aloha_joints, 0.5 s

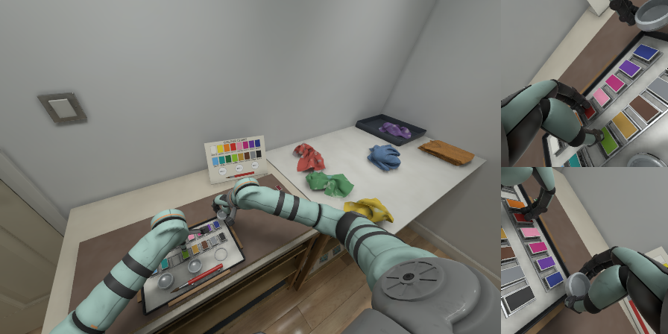R joints 34 44 -36 106 56 -75 49, 511 -179 79, 5 1 -100, 93 37 5, 37, tips 13 15 105, 18 64 105, 4 64 105. L joints 47 8 -47 86 46 -109 93, 485 -26 53, -13 1 -99, -99 0 13, 38, tips 13 -14 105, 18 -65 106, 3 -64 105. Torso joints 286. Base. Camera 113 -45 627, 67 -41 -62, -49 -87 4
[0.818, 0.135, -0.813, 1.494, 0.810, -1.909, 1.629, 0.47, 0.013, -0.014, 0.105, 0.018, -0.065, 0.106, 0.003, -0.064, 0.105, 0.589, 0.776, -0.626, 1.847, 0.982, -1.307, 0.850, 0.46, 0.013, 0.015, 0.105, 0.018, 0.064, 0.105, 0.004, 0.064, 0.105, 0.286, 0.000, 0.000, 0.000]

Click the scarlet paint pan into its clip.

[0.917, 0.170, -0.738, 1.370, 0.757, -1.940, 1.799, 0.47, 0.013, -0.014, 0.105, 0.018, -0.064, 0.105, 0.004, -0.064, 0.105, 0.446, 0.831, -0.707, 2.097, 0.982, -1.179, 0.632, 0.43, 0.013, 0.017, 0.105, 0.018, 0.063, 0.105, 0.004, 0.065, 0.105, 0.286, 0.000, 0.000, 0.000]
